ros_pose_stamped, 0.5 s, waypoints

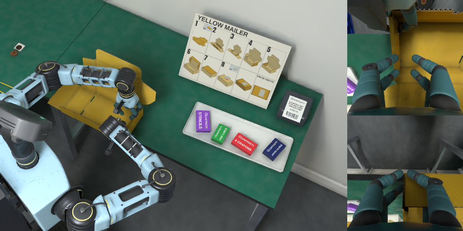R 428 25 27, 30 11 -95, -37 93 0, 7, tips 19 -11 131, 19 12 131, -19 10 131, -19 -10 131. L 504 80 95, 0 -2 -100, -33 94 -2, 25, tips 19 21 131, 19 -21 131, -19 -21 131, -19 20 131. Base. Camera -66 -714 1692, 37 35 -86, 74 -68 4
right_pose: {position: {x: 0.4280, y: 0.0248, z: 0.0271}, orientation: {x: -0.184, y: 0.969, z: 0.028, w: 0.159}}
right_gripper: {position: 0.0065}
right_thumb: {thumb_x: 0.0187, thumb_y: -0.0112, thumb_z: 0.1310}
right_index: {index_x: 0.0186, index_y: 0.0116, index_z: 0.1309}
right_middle: {middle_x: -0.0186, middle_y: 0.0104, middle_z: 0.1308}
right_ring: {ring_x: -0.0186, ring_y: -0.0102, ring_z: 0.1306}
left_pose: {position: {x: 0.5036, y: 0.0796, z: 0.0953}, orientation: {x: 0.170, y: -0.985, z: 0.010, w: 0.003}}
left_gripper: {position: 0.0252}
left_thumb: {thumb_x: 0.0185, thumb_y: 0.0208, thumb_z: 0.1311}
left_index: {index_x: 0.0186, index_y: -0.0206, index_z: 0.1311}
left_middle: {middle_x: -0.0186, middle_y: -0.0205, middle_z: 0.1312}
left_ring: {ring_x: -0.0186, ring_y: 0.0201, ring_z: 0.1311}
base: {forward: 0.0000, left: 0.0000, turn_left: 0.000}

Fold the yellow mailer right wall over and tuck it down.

right_pose: {position: {x: 0.4279, y: 0.0247, z: 0.0272}, orientation: {x: -0.185, y: 0.969, z: 0.028, w: 0.160}}
right_gripper: {position: 0.0063}
right_thumb: {thumb_x: 0.0187, thumb_y: -0.0118, thumb_z: 0.1311}
right_index: {index_x: 0.0186, index_y: 0.0114, index_z: 0.1309}
right_middle: {middle_x: -0.0186, middle_y: -0.0016, middle_z: 0.1258}
right_ring: {ring_x: -0.0186, ring_y: 0.0019, ring_z: 0.1255}
left_pose: {position: {x: 0.5032, y: 0.0788, z: 0.0802}, orientation: {x: 0.170, y: -0.985, z: 0.010, w: 0.003}}
left_gripper: {position: 0.0251}
left_thumb: {thumb_x: 0.0185, thumb_y: 0.0204, thumb_z: 0.1311}
left_index: {index_x: 0.0186, index_y: -0.0205, index_z: 0.1312}
left_middle: {middle_x: -0.0186, middle_y: -0.0217, middle_z: 0.1312}
left_ring: {ring_x: -0.0186, ring_y: 0.0199, ring_z: 0.1311}
base: {forward: 0.0001, left: 0.0000, turn_left: 0.000}
